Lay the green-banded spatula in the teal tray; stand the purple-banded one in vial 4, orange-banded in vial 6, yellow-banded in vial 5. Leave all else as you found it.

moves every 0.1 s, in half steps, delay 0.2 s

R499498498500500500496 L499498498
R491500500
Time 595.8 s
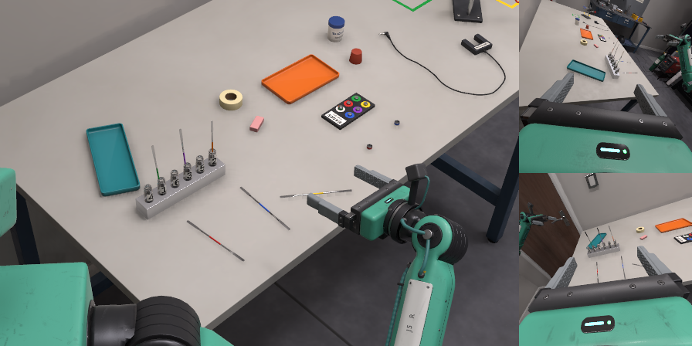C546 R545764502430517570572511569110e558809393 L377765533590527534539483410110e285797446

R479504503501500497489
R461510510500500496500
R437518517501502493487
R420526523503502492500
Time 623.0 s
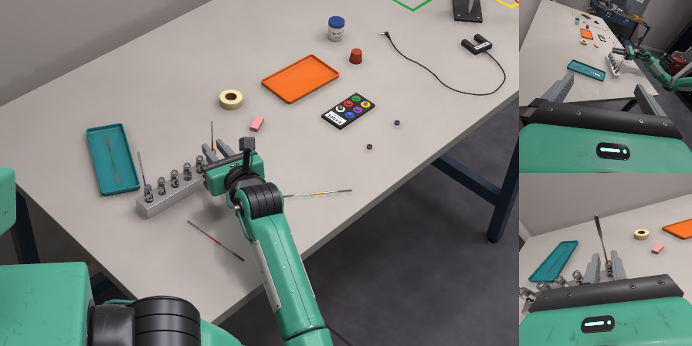C546 R491799562458518589590497543020e542822431 L377765533590527534539483410110e285797446

hold
hold
hold
hold
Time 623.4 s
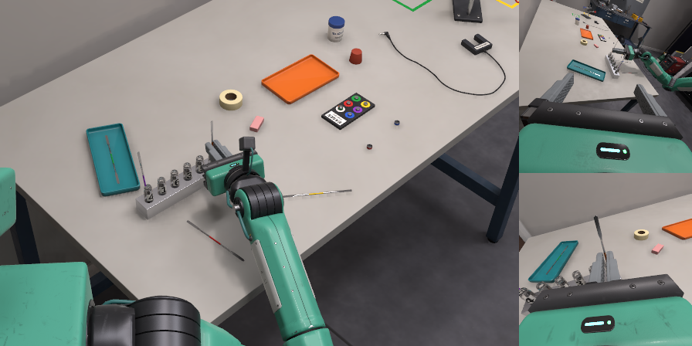C546 R492799562458518589590497543002e542822431 L377765533590527534539483410110e285797446

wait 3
R502496499
hold
R501498497
hold
hold
R499486498
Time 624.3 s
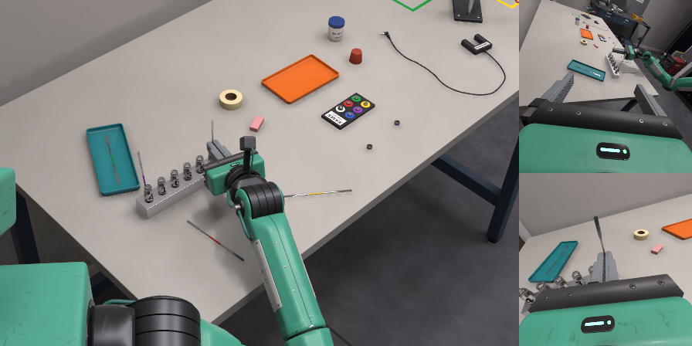C546 R492799562458518589590497543002e542822431 L377765533590527534539483410110e285797446

R500474500497500499500
R501456502495500498500
R499442503493500499500
R499436503492500502500
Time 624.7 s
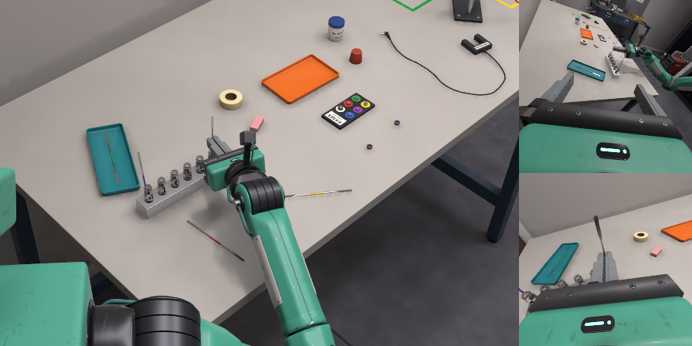C546 R492793563458520589590497543002e543821434 L377765533590527534539483410110e285797446

R499438498494500501500
R495450485496500500500
R491466467496500500500
R486482440
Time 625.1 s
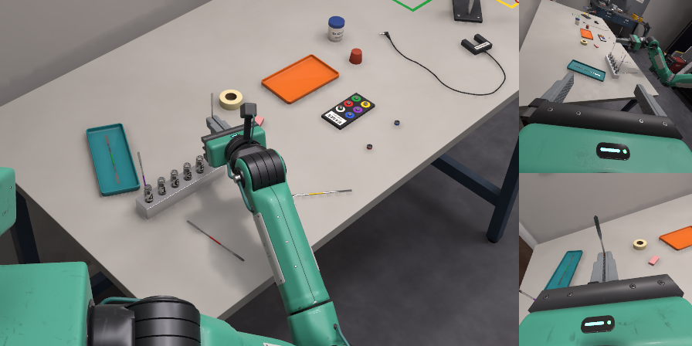C546 R492782563458524588590500543002e544817440 L377765533590527534539482410110e285797446

R482496417
R480502408
R479502406
R480502412
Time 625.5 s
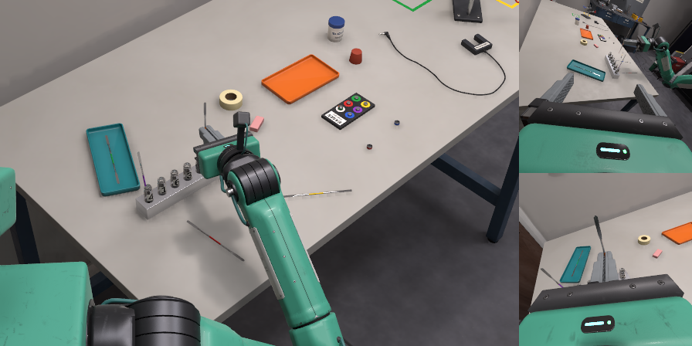C546 R488779548458525587590500543002e546818434 L377765533590527534539483410110e285797446

R482500422e504508445
R487500446
R493500468
R497500484
